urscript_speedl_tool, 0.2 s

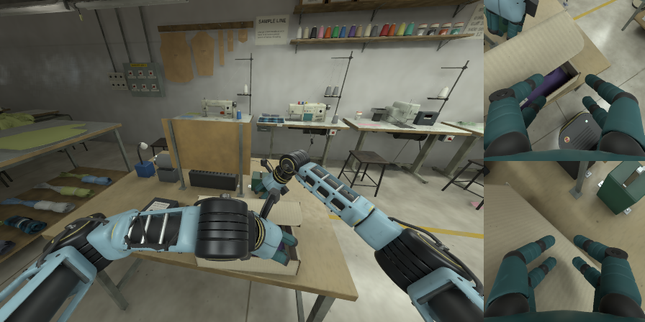R 86 420 503, -32 86 39, 78 0 62, 24, tips 18 -20 131, 19 20 131, -19 20 131, -19 -20 131. L 74 343 254, 45 74 50, 74 0 -67, 56, tips 19 36 131, 19 -36 131, -19 -36 131, -19 36 131. Base. Camera 582, 0 48 88, 100 0 0

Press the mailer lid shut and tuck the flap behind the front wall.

speedl(in_tool([-0.024, -0.024, -0.002, -0.04, 0.00, 0.09]), a=5) # right
rq_move(200) # right
set_thumb([0.000, 0.000, 0.000]) # right
set_index([0.000, 0.000, 0.000]) # right
set_middle([0.000, 0.000, 0.000]) # right
set_ring([0.000, 0.000, 0.000]) # right
speedl(in_tool([-0.034, -0.014, 0.036, -0.02, 0.03, 0.01]), a=5) # left
rq_move(127) # left
set_thumb([0.000, 0.000, 0.000]) # left
set_index([0.000, 0.000, 0.000]) # left
set_middle([0.000, 0.000, 0.000]) # left
set_ring([0.000, 0.000, 0.000]) # left
set_base([0.000, 0.000, 0.00])
